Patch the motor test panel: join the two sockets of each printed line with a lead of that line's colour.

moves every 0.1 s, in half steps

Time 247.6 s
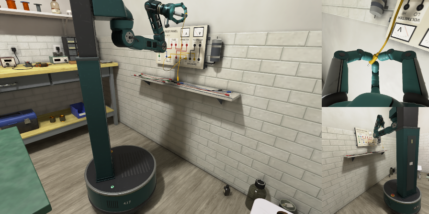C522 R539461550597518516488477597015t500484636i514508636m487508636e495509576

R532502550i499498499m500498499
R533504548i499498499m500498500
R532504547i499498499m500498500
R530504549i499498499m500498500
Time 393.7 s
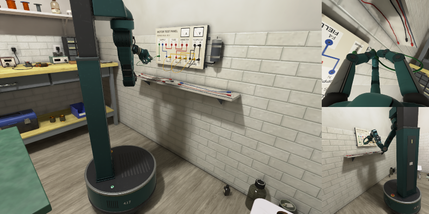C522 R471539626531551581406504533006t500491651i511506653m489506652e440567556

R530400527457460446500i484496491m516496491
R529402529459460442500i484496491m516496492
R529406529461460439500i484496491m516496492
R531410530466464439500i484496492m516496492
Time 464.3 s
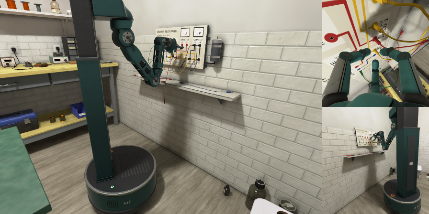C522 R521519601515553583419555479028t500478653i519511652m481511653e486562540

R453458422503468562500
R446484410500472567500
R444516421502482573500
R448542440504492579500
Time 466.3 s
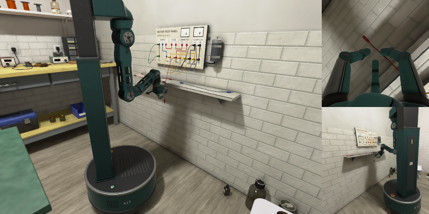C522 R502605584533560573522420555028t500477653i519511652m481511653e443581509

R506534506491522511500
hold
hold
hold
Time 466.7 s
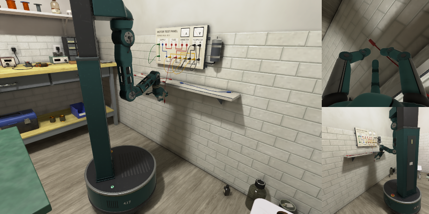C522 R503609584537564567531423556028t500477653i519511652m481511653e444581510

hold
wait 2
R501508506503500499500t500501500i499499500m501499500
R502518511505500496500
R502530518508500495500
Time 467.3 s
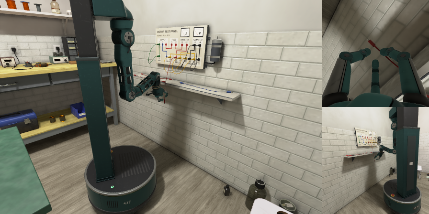C522 R503611586538563568530422555027t500478653i519511652m481511653e444581510

R505536522509500494500t500503500i498499500m503499500
R506534523508500495500t500503499i498499499m503498499
R506528523507500497500t500506498i494496498m507496497
R509520523t500501500i499500500m501500500
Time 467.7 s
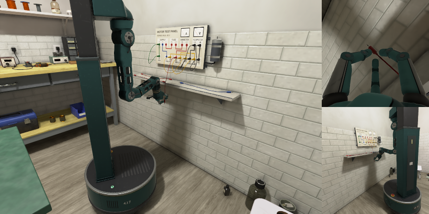C522 R505618591540557572528418550019t500482652i516509651m485509652e443581509

R508514517t500503499i497498499m504498499
R506508509t500499501i501501502m498501502
Ri501501501m498501501
hold
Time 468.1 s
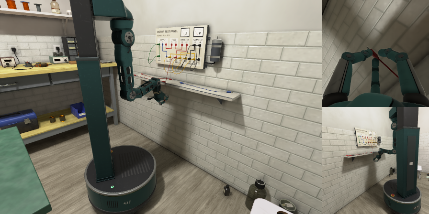C522 R506620593540557572528418550017t500483652i515509652m486508652e445581511

Rt500502500i498499500m502499500
Rt500505500i496498500m504498500
Rt500505500m504498500
Rt500505500i496498500m504497500
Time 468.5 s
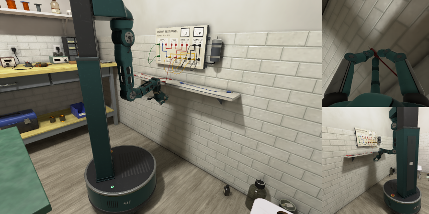C522 R506620593540557572528418550012t500486652i513507652m487507653e445581511

Rt500505500i496498500m505497500
Rt500505500i495497500m502499500
Rt500503500i500500499m500500499
Rt500503498i494497496m506496496
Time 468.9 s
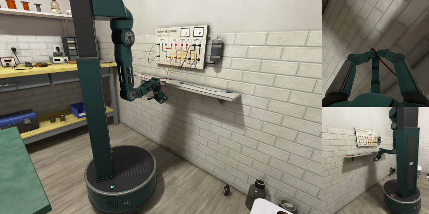C522 R506620593540557572528418550007t500491653i512507653m489507653e445581511

Rt500504497i491495495m510494495
Rm509495496
Rt500504498
Rt500504498
hold
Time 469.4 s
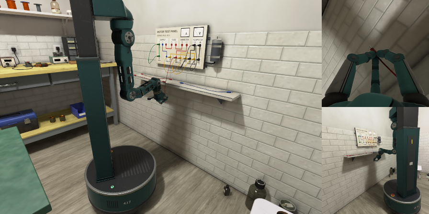C522 R506620593540557572528418550004t500492652i510506653m491505652e445581511

hold
R496496495
R493490488501498498500
R494472480502490494500
R497452472503480488500
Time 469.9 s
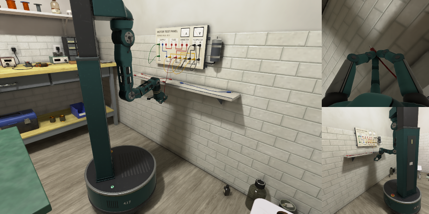C522 R505617591539556573525417550003t500492651i510506653m491505652e443581509

R501426462508468481500
R506404458509460475500
R512390455510454466500
R514384457512448460500
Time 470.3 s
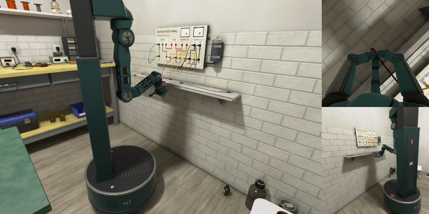C522 R506597582526545585495412548003t500492651i510506652m491505652e440581507

R516380458512446455500
R520380458513448451500
R522382459512448448500
R523382458513448444500
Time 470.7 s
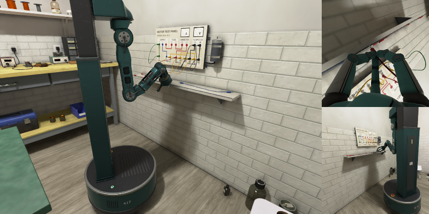C522 R509575574507533594455417532003t500492651i510506652m491505652e449581511

R523380458510450440500
R521380457509454439500
R517378463507456438500
R514378471504456438500
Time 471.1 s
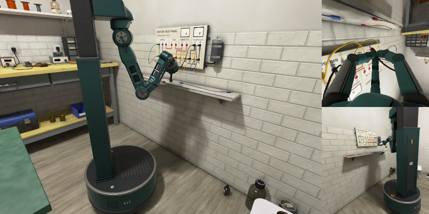C522 R513546564484529594414449501003t500492651i510506652m491505652e472576510

R515378484499460435500
R518384498495466430500
R526390519490474427500
R533398538487482425500
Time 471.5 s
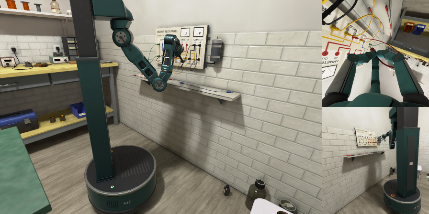C522 R517521563479544587403497477003t500492651i510506652m491505652e499560509

R545408556488494423500
R554422567489502421500
R561442568487510425500
R563460565484516432500
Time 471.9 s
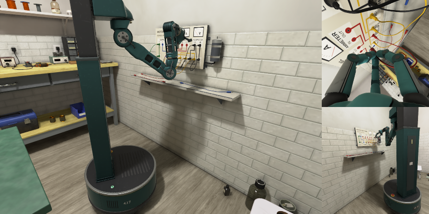C522 R529505576507557582416548474003t500492651i510506652m491505652e511546524

R555482555486518448500
R543500545489516462500
R530512531494512477500
R517514521496506488500
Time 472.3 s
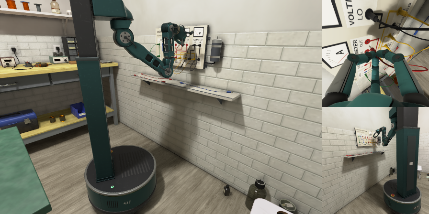C522 R539503586533558574431569476003t500492651i510506652m491505652e505547537

R510510511
R502504504
hold
hold
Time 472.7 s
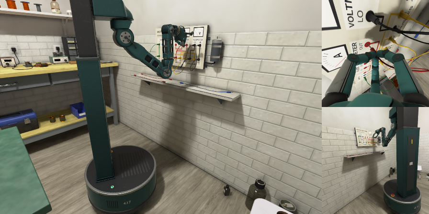C522 R540504587534558574432570476003t500492651i510506652m491505652e504549538

hold
hold
R505498503502496501500
R508498505502494501500
R508498505
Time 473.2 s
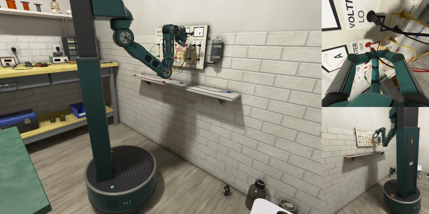C522 R541504588532558575433570475003t500492651i510506652m491505652e504549537

R506498506501498498500
R505500508
R504502505
R502502504
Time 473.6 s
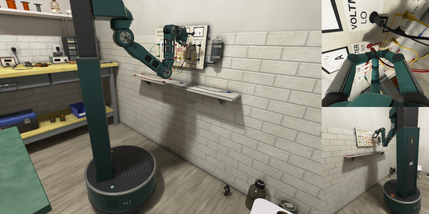C522 R542504589532557575433570475003t500492651i510506652m491505652e504549538

hold
hold
R506500506
R511500509
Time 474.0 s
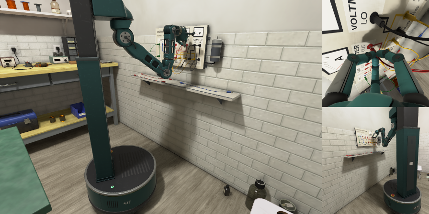C522 R542504590532557575433570475003t500493651i510506652m491505652e504549538

R513500513
R513502516
R512504518
R516506520
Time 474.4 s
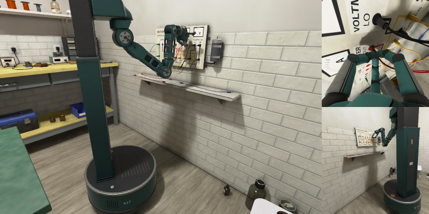C522 R543504591532557575433570475003t500493651i510506652m491505652e504548539

R517508521
R517508521
R514508519
hold
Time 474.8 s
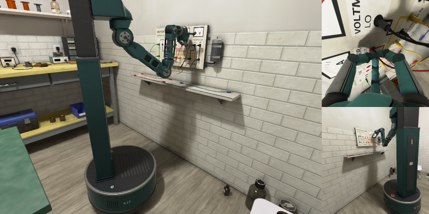C522 R544504592532557575433570475003t500494651i511506652m490506652e503548539

hold
hold
hold
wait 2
R508504510
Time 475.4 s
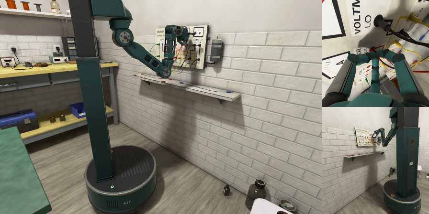C522 R544504592532557575433570475003t500494650i511506652m490506652e503548539

R502502504i494496497m506497497
R501502503t500501500i498499499m502499499
R502500501t500500499i501500500m499500500
Rt500499500i501501500m499501500
R502500501t500498500i502501500m498501500
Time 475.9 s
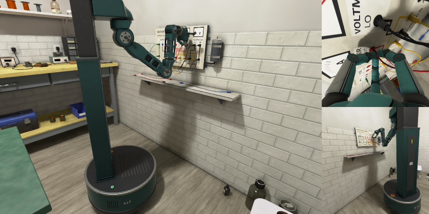C522 R544504591532557575433570475005t500493651i512507653m489506653e504548539

R500498500t500497500i502501500m498501500
R501496498t500493500i505503500m495503500
R499492494t500492501i505503500m495503500
R496490488t500493501i503502500
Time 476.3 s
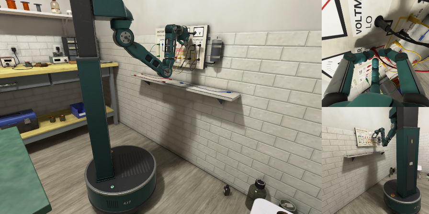C522 R544503591532557575433570475016t500486651i516509652m485509652e505547539

R494488484t500496501i501500500
R494488480500502500500t500497501
R499480461499508497500
R506472439497516493500
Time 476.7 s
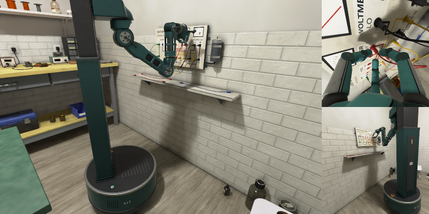C522 R544500586535557575433571477021t500481652i517510652m483510652e507545537

R519474417497526491500
R533482402497534491500
R547502395497538493500
R558522397495540497500
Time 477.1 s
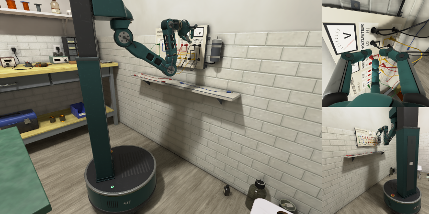C522 R549496569551556565434574488022t500481652i517510652m483510652e511543529

R565540404494538498500
R567554412493536500500
R566566417494536501500
R566574421494536501500
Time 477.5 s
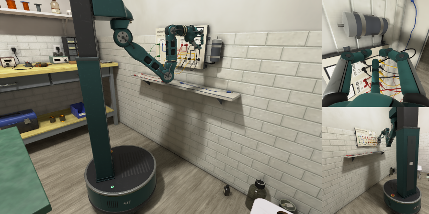C522 R565507546568558544433574505022t500481652i517510652m483510652e506552520

R566582428494536498500
R567590438492536497500
R564598453488534497500
R561606466485530497500
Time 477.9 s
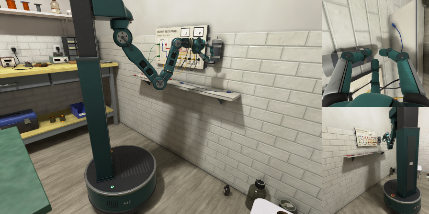C522 R578523532577559525436575517022t500481652i517510652m483510652e494564517

R560612477485524497500
R561614487485520497500
R566612493484514499500
R570610498484510499500
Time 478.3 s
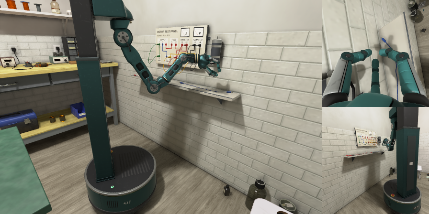C522 R593550526580560503440578518022t500481652i517510652m483510652e485569518

R573604505483508503500
R573594512485506509500
R563572517486504510500
R546550521489502510500
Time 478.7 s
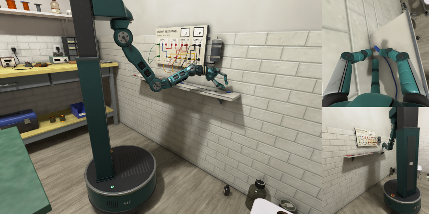C522 R608570527576564492437577512022t500481652i517510652m483510652e491566520

R523524515494502506500
R508506505
R502498501500500500500
R500498500
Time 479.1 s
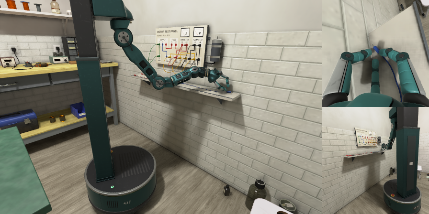C522 R611574529575566489435575510022t500481652i517510652m483510652e494563522

hold
hold
hold
R510502499
R519506496
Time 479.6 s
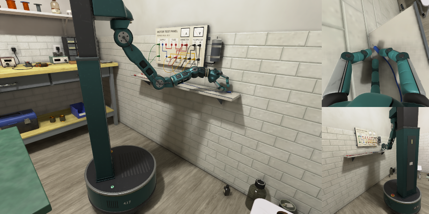C522 R611574529575566489435575510022t500481652i517510652m483510652e494563522

R525512495498502499500
R524516496
R517516499
R506518499t500503500i498499500m502499500
